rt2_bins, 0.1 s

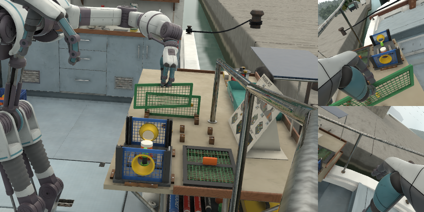R 502 -690 1416, 0 0 -100, 100 0 0, 119, tips 21 -14 152, 30 130 154, 6 130 155. L 601 199 1111, -12 -6 -99, -48 88 1, 1, tips 22 -49 152, 30 -69 154, 5 -70 154. Base. Camera 1020 -1632 1659, -22 92 -33, 97 25 6

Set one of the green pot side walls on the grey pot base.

0 128 128 128 128 128 128 0 128 128 128 128 128 128 128 128 128 123 110 139 128 127 146 255 128 128 128 128 128 128 128 128 128 128 128 128
